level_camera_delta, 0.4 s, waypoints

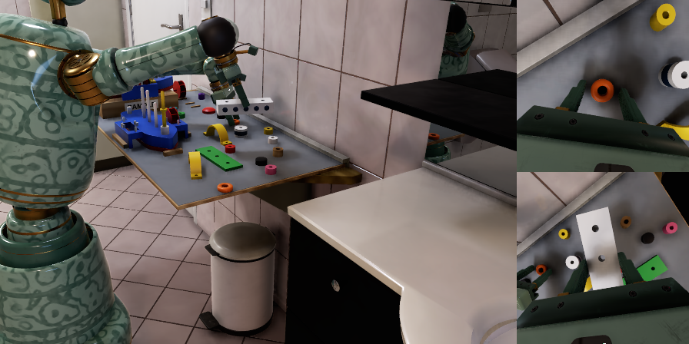R -38 402 1454, 38 92 7, 18 0 -98, 53. L -80 542 1695, 36 93 -7, -20 1 -98, 59. Base. Camera 1331, 1 40 91, 100 -2 0

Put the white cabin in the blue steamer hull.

R427467523500447500495 L500500500 B500500500
